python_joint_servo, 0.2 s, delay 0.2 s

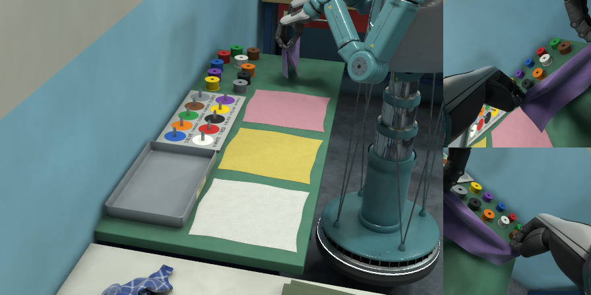R joints 24 24 -49 134 -3 -103 56, 386 -114 154, 8 0 -100, 99 -6 8, 0, tips 12 49 121, 22 50 124, 3 56 126. L joints 19 12 -42 128 -8 -99 38, 399 74 155, 7 0 -100, -99 7 -7, 0, tips 14 -43 123, 21 -54 126, 4 -54 124. Torso joints 390. Base. Camera 238 2116 917, 16 -85 -49, -98 -19 2
right.servo_j([0.421, 0.427, -0.860, 2.332, -0.050, -1.805, 0.973])
right.gripper.move(0.000)
right.move_thumb(0.012, 0.049, 0.121)
right.move_index(0.022, 0.050, 0.124)
right.move_middle(0.003, 0.056, 0.126)
left.servo_j([0.328, 0.202, -0.738, 2.239, -0.139, -1.736, 0.663])
left.gripper.move(0.000)
left.move_thumb(0.014, -0.043, 0.123)
left.move_index(0.021, -0.054, 0.126)
left.move_middle(0.004, -0.054, 0.124)
torso.move(0.390)
base.move(0.000, 0.000, 0.000)

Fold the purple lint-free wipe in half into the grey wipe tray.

right.servo_j([0.491, 0.350, -0.890, 2.264, -0.088, -1.802, 0.952])
right.move_thumb(0.017, 0.061, 0.116)
right.move_index(0.020, 0.041, 0.119)
right.move_middle(0.004, 0.046, 0.121)
left.servo_j([0.343, 0.243, -0.670, 2.259, -0.105, -1.707, 0.647])
left.move_thumb(0.017, -0.059, 0.116)
left.move_index(0.020, -0.038, 0.120)
left.move_middle(0.005, -0.050, 0.122)
